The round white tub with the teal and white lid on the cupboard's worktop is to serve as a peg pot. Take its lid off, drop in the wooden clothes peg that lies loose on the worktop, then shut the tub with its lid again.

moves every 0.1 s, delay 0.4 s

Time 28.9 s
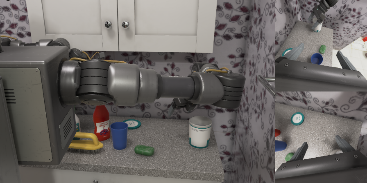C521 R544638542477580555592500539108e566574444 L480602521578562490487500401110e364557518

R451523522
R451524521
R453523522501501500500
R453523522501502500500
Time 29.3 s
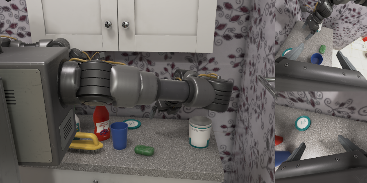C521 R526646551478580556593500537110e560582455 L480602521578562490487500401110e364557518

R456521521
R467515516
R478509511
R489504505
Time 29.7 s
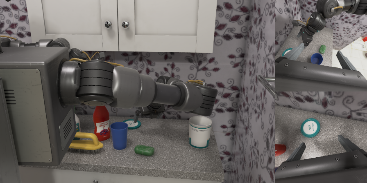C521 R509654558478579557594500535110e553589464 L480602521578562490487500401110e364557518

hold
hold
hold
hold
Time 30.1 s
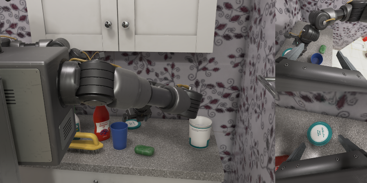C521 R495661566479579558594500534110e543596474 L480602521578562490487500401110e364557518

R499504503
R497508507
R495512511
R494513513
R494511513
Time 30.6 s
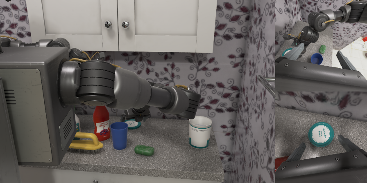C521 R495661566479579558594500534110e543597474 L480602521578562490487500401110e364557518

R494508512
R495505511
R496504510
R497502508500501500500
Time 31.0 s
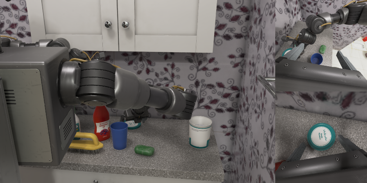C521 R493666570479579558594500534110e539599477 L480602521578562490487500401110e364557518

R498501506
R498501504
hold
hold
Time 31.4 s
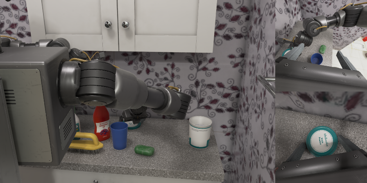C521 R491668574479579558594500534110e535600480 L480602521578562490487500401110e364557518

R500500501501500500496
hold
R500500500500500500496
R500500500500500500496
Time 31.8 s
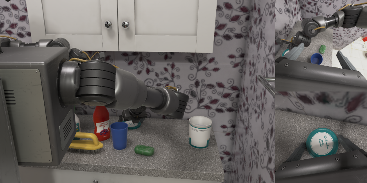C521 R491668575479579558594500533110e534600481 L480602521578562490487500401110e364557518

hold
R500501500500500500496
hold
R500500500500500500505
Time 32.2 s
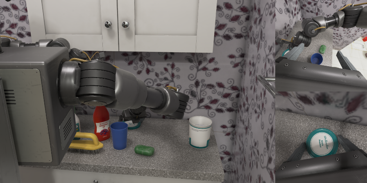C521 R491668575479579558594500534107e534600481 L480602521578562490487500401110e364557518

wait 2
R500496500
R501490499
R508481495
R517476489499500499500
R528474481498500499500
R537473476497500499500
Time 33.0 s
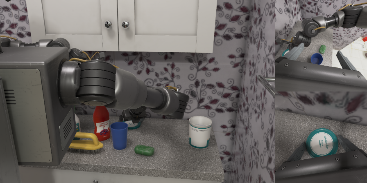C521 R491668575479579558594500534107e534600481 L480602521578562490487500401110e364557518

R542473473497500500500
R543473473497500500500
R542474473497500499500
R542475473497500499500
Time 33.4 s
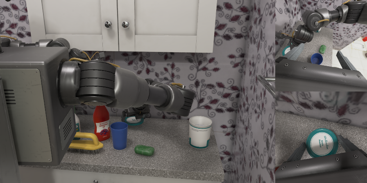C521 R498658570480580557594500533107e544593475 L480602521578562490487500401110e364557518

R542476473497500499500
R544476473497500499500
R545477473497500499500
R545478472497500499500
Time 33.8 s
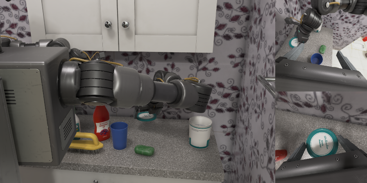C521 R513649561481582555594500533107e552587467 L480602521578562490487500401110e364557518

R544480473497500499500
R545482473497500499500
R547485472497500499500
R548488472497500499500
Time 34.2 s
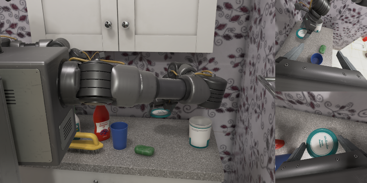C521 R530640550482584551594500533107e561578456 L480602521578562490487500401110e364557518

R549492471497500499500
R547495473497500499500
R541501476
R532506481498500499500
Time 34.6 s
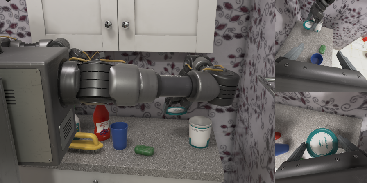C521 R550632538483586548594500533107e567569443 L480602521578562490487500401110e364557518

R519509489
R507508496
hold
hold
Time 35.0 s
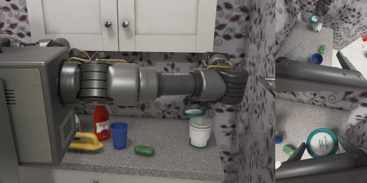C521 R565631529484588545594500533107e568566437 L480602521578562490487500401110e364557518

hold
R500500500
hold
hold
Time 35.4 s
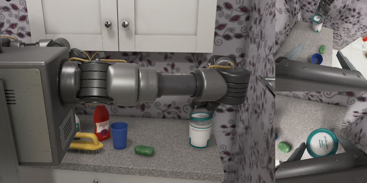C521 R570634526484588544594500534107e569566436 L480602521578562490487500401110e364557518

R500503500
R500506501
R500508500
R500507500
R501504499
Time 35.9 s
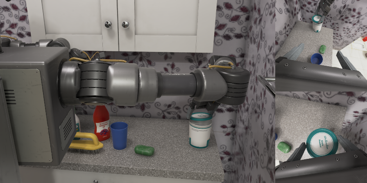C521 R570634526484588544594500534107e568567436 L480602521578562490487500401110e364557518

R501502497
R501500496
R501500495
R501501496503500501500
